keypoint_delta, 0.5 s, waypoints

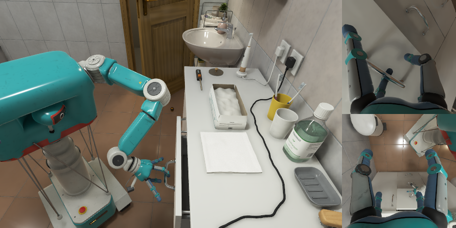R -481 374 282, 0 100 0, 73 0 68, 126, tips 0 -73 123, 72 0 123, 0 72 123, -72 0 123. L -22 731 456, 79 61 -2, -61 79 1, 40, tips 0 24 123, 94 0 111, 0 -30 125, -94 0 110. Camera 1402, 1 64 77, 100 -2 0

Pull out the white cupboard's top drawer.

R500500500500500499500500499 L388495502499495500481527499t500500500i503500497m500514495r498500498
